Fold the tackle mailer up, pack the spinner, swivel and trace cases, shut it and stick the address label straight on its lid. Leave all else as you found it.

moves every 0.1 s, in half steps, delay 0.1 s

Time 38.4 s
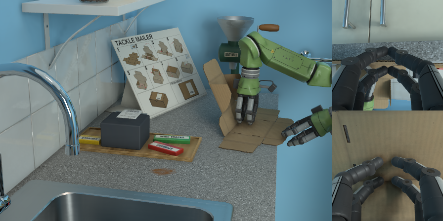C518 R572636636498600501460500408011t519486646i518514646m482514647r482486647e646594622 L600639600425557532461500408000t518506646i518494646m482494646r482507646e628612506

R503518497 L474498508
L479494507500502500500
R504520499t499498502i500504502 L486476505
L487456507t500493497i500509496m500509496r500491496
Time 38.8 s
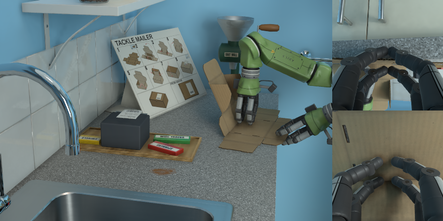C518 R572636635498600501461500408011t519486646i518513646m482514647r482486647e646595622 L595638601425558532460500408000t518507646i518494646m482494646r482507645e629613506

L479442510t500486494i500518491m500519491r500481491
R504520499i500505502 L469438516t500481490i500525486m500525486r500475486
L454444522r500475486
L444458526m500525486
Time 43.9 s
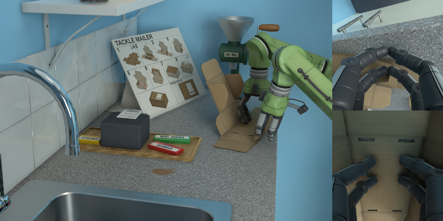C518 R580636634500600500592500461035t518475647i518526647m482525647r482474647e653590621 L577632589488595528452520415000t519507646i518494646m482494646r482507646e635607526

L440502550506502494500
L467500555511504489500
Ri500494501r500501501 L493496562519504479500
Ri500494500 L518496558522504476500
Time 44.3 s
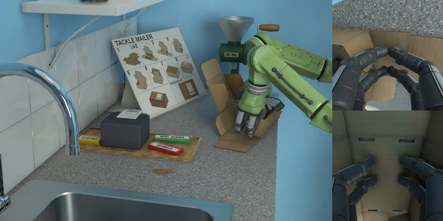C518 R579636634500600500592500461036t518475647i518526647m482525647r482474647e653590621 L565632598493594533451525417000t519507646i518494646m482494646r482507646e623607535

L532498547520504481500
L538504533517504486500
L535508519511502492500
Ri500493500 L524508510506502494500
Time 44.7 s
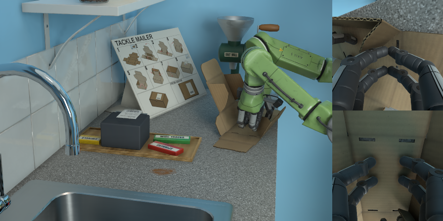C518 R579636634500600500592500461036t518475647i518527647m482526647r482475647e653590621 L572631609508588546453544424000t519507646i518494646m482494646r482507646e622609536

Lt500498499
L494484503501500501500
L480456500
L466436491494498506500
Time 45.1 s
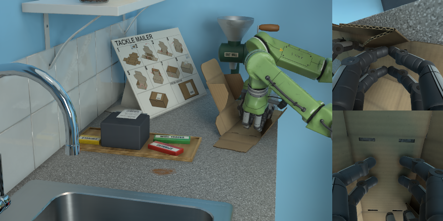C518 R579636634500600500592500460036t518475647i518527647m482526647r482474647e653590621 L574630610508587548453546425000t519507646i518494646m482494646r482507646e621608537

Ri500492499 L455434477483498505500
Rm500498500 L445448464472496505500
Rr500501500 L436472457462496504500
Rm500498500 L416496473463496499500
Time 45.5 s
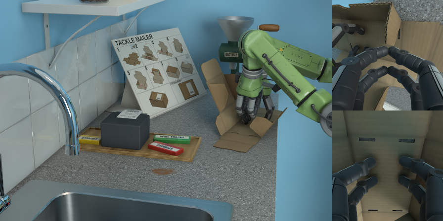C518 R579636634500600500592500461033t518475647i518524646m482526647r482475647e653590621 L566619605505592539453536420000t519507646i518494646m482494646r482507646e615601541

Ri500497500e506514497 L388512508472498497500e421422551
Ri500499500 L374520539482498495500e403436564
Rr500500501e504512499 L375522555e401458562
Ri500500501m500497501 L403538547
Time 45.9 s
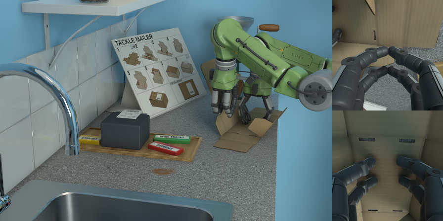C518 R579636634499600500592501461030t518475647i518521646m482526646r482475646e653591621 L546619604506598519455520413000t519507646i518494646m482494646r482507646e600585551

Rt500499500i500501501r500499501 L446556527
Ri500501501m500496501 L491564506
Ri500501501m500495501 L523550489503500503500
Ri500502501r500498501 L548530475
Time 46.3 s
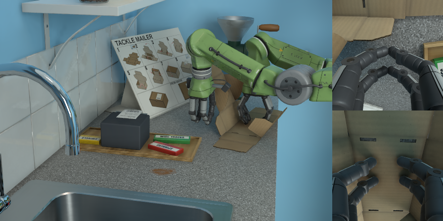C518 R579636634500600499592500461031t518475646i518522646m482527646r482476646e653590621 L533629610507598518455519413000t519507646i518494646m482494646r482507646e590586557

Rt500498501 L571514464503500500500
Ri500503502m500494501r500497501 L584506460
Ri500504502 L583500464503500497500
Ri500505502 L574498484510502499500
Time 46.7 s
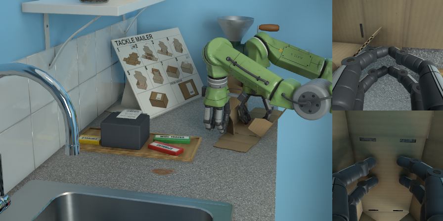C518 R579636634499600499592500461031t518475646i518522646m482527646r482476646e653590621 L546633604506598520455520413000t519507646i518494646m482494646r482507646e602594549

Ri500506502m500494501 L563500511520502500500
Ri500507502 L550502538528502500500
Ri500508502r500497501 L532502556534504498500
Ri500509502 L510504562531504498500
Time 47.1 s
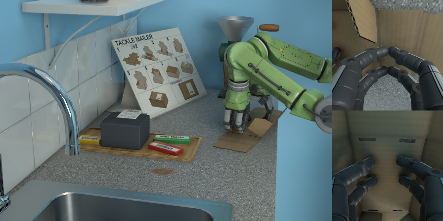C518 R579636634500600500592500461031t518474647i518522646m482526647r482475647e653590621 L560632605505595532454531417000t519507646i518494646m482495646r482507646e613601542

L492510561524504496500
Ri500510501 L485510545514502495500
Rm500494500 L490506524
Ri500510501 L499486501501500501500
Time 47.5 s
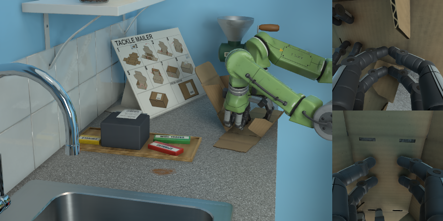C518 R579636634500600499592500461033t518474647i518523646m482526647r482475647e653590621 L561633616509588547453546424000t519507646i518494646m482494645r482507646e612604543

L509458483
L512438466494498506500
Ri500506502m500493500 L511432451483498505500
Ri500505502 L502448431474496505500t500499499i500501499m500501499r500499499
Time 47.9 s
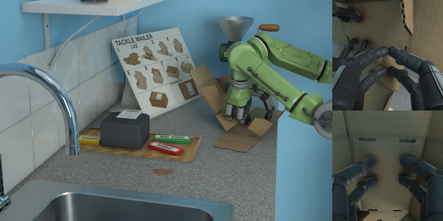C518 R579636634500600499592500461037t518474647i518528646m482526647r482475647e653590621 L562626614507588547453544424000t519507646i518494646m482494645r482507646e613603542

Rr500497501 L489472411470496504500t500506499i500493500m500493500r500506500
Ri500504502 L470500395477498497500t500514500i500485501m500485501r500514501
Rt500499500e507514499 L448522389492500486500t500515500i500484501m500483501r500515501e493464470
Ri500504502r500497501 L442538400500500483500t500510501i500489501m500488501r500511501
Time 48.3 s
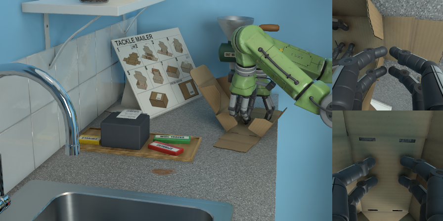C518 R579636634500600499592500461037t518474647i518527646m482526647r482475647e653590621 L560619596504595532454530417007t519512645i518489646m482489645r482512646e615595539

Ri500504502 L452544430500500486500r500505500
L468548459496502490500t500500501i500499500m500499500r500501500
Ri500503502 L476548476494500494500m500501500
Rt500501500 L485540484496500496500t500499500i500501500r500499500
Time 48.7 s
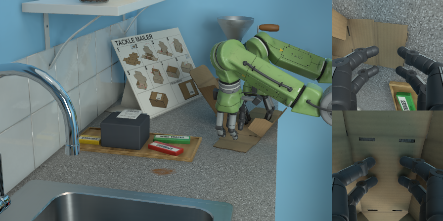C518 R579636634500600500592500461037t518474647i518527646m482526647r482474647e653590621 L551627580514594532457535417028t519522646i518478647m482478646r482522646e611592535

L492522494t500499500
Ri500502502 Lm500501500r500499500
Lt500499500r500499500
Lt500499500i500501500m500501500r500499500
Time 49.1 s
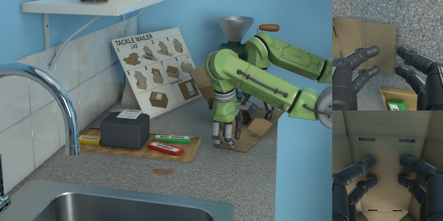C518 R579636634500600500592500461036t518474647i518527647m482526647r482474647e653590621 L550632578516594531457534416026t519521647i518479647m482479646r482521646e609594535

L500506503r500499500
Ri500501502 L503518506500498500500
L503522506
Rr500498501 L501518507
L500510508
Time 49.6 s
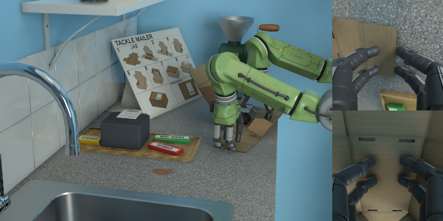C518 R579636634500600500592500461036t518474647i518527647m482525647r482474647e653590621 L550635579515594531458534416024t519520647i518480647m482480646r482520646e610596535

Ri500501502 L504506513
L505506517
Ri500501502 L505506517
L505502517r500496500
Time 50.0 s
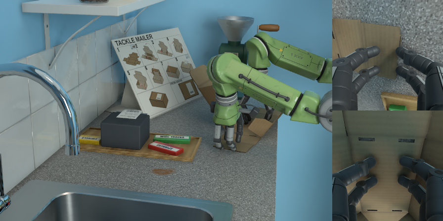C518 R579636634500600500592500461035t518475647i518526647m482525647r482474647e653590621 L551635580514594530458534416024t519520647i518480647m482480646r482524646e611596536

Ri500501502r500499501 L505494517r500494500
Rm500495500 L507484518t500495499i500505499m500504499r500493499
Ri500500502 L508472520t500490497i500511496m500510497r500486496
Rr500499501 L511464526t500486495i500517493m500516494r500477492
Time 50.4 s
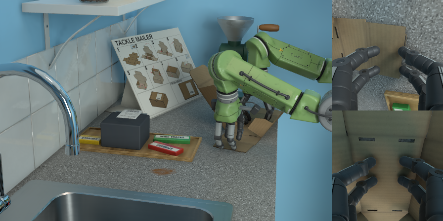C518 R579636634500600500592500461036t518475647i518527647m482525647r482474647e653590621 L552633582514594530458533416022t518520647i518482646m482481646r482531649e611595536

Rm500495499 L514462531t500502500i500496500m500497501r500485497
L519464540t500506502i500491503r500482497
Ri500499501m500496499 L522470546r500477496
Rm500501500 L512480524r500471495
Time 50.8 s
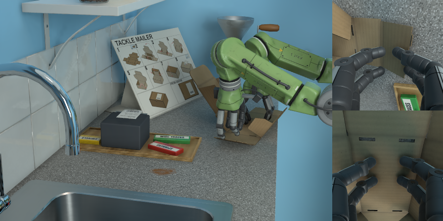C518 R579636634500600501592500461036t518475647i518527647m482521646r482475646e653590621 L554624587513595529458532415019t518518646i518483645m482483646r482540649e610591538

Rm500504500 L493492484r500464493
Ri500498501 L477514456r500463492
L472536449r500473492
R503526500i500497501 L477550459r500502501
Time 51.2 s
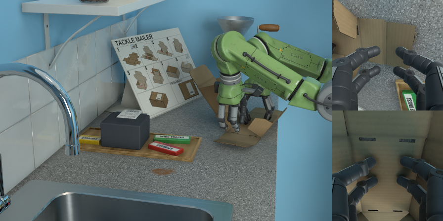C518 R579636634500600500592500461036t518475647i518527646m482524646r482475646e653590621 L553623584515594530458533416023t518519647i518481647m482480646r482512644e610590537

L488558479r500513504
Ri500496502m500501501 L494546494r500516505
L499524501r500510503
Ri500495502m500502501
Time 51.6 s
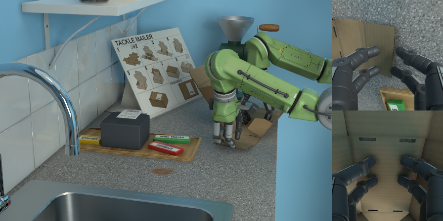C518 R579636634500600500592500461036t518475647i518528646m482524646r482475646e653591621 L550633578516594531458535416023t518520647i518481647m482480646r482515645e610595535

L499502501
hold
Ri500494502r500498502 L500504503
Ri500494501m500503501 L500510508
L501514510
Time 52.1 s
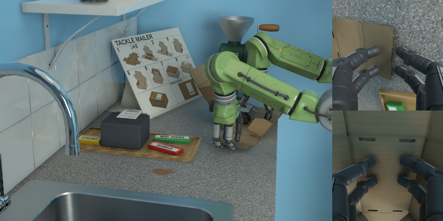C518 R579636634500600500592500461036t518475647i518527647m482524646r482475647e653590621 L550634578515594531458534416023t518520647i518481647m482480646r482519647e610596535

L500510508
L501508507
Ri500493500 L504506513t500501500
Rr500497501 L507506516
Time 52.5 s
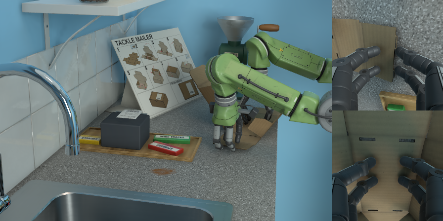C518 R579636634500600500592500461036t518475647i518527647m482525647r482475647e653590621 L550635579515594531458534416022t518519646i518481647m482480646r482520647e610597535

L507508518
Ri500493500 L507504518r500496500
L508494520
Ri500493500r500498501 L505480517
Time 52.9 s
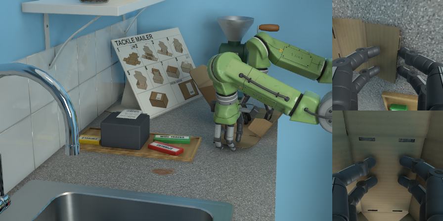C518 R579636634500600500592500460035t518475647i518526647m482525647r482474647e653590621 L552635581515594530458534416025t518521646i518480647m482480646r482522647e611597536

Rm500503501 L503468514r500499500
L505464517t500499500
Ri500492500 L510462524t500498500r500501500
L514464531
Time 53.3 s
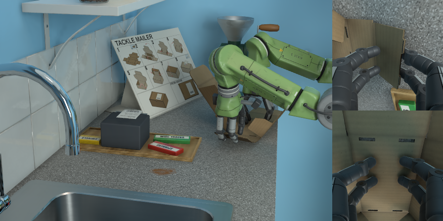C518 R579636634500600500592500460035t518475647i518527647m482525647r482474647e653590621 L553630584515594531458534416024t518521647i518480647m482480646r482519647e610595537

L515470536
L503478514
Rm500504501 L482488473
L468506444
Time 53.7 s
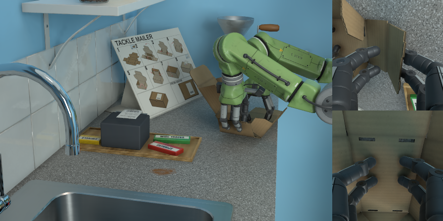C518 R579636634500600500592500460035t518475647i518526647m482525647r482474647e653590621 L556623590515594530458534416024t518520647i518480647m482480646r482521647e610592539

Ri500491500 L467530440
Rr500498501 L475550457
L486560480e504526493
L494550497t500501500e507520496
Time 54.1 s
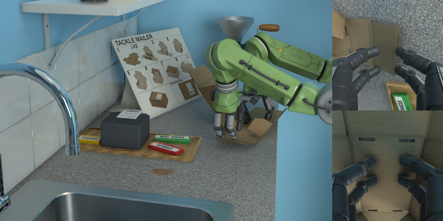C518 R579636634500600500592500460035t518475647i518526647m482525647r482474647e653590621 L550629578516594531458535416023t518519647i518480647m482480646r482521647e609594535

L499526501
hold
Ri500490500
hold
